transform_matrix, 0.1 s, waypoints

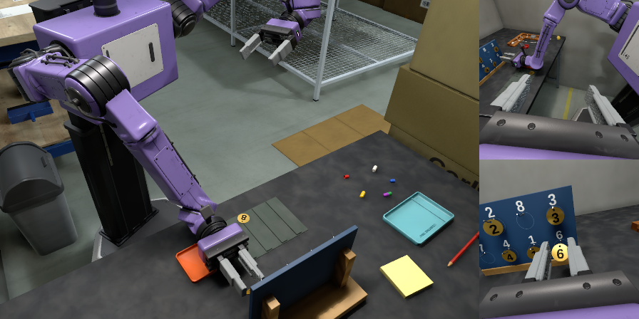R 709 -304 923, 92 -39 -2, -39 -92 0, 30. L 441 143 1139, -14 -92 -37, -97 21 -14, 94. Camera 904 -635 1554, -42 63 -65, 83 56 1
right matrix: 0.018 -0.385 0.923 0.709 -0.005 -0.923 -0.385 -0.304 1.000 0.003 -0.019 0.923; gripper: 0.030
left matrix: -0.206 -0.968 -0.143 0.441 -0.339 0.207 -0.918 0.143 0.918 -0.141 -0.371 1.139; gripper: 0.094

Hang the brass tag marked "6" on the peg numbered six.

right matrix: 0.031 -0.382 0.924 0.717 -0.012 -0.924 -0.381 -0.308 0.999 0.000 -0.033 0.921; gripper: 0.028
left matrix: -0.206 -0.968 -0.142 0.441 -0.339 0.207 -0.918 0.143 0.918 -0.141 -0.371 1.139
